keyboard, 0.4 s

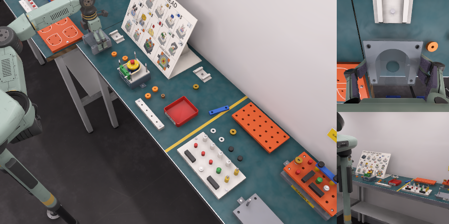R -372 1104 1156, -1 100 0, 60 0 -80, 103. Base. Camera 1144, -2 83 56, 100 3 0

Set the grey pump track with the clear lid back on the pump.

> d6 r79 s6 x11
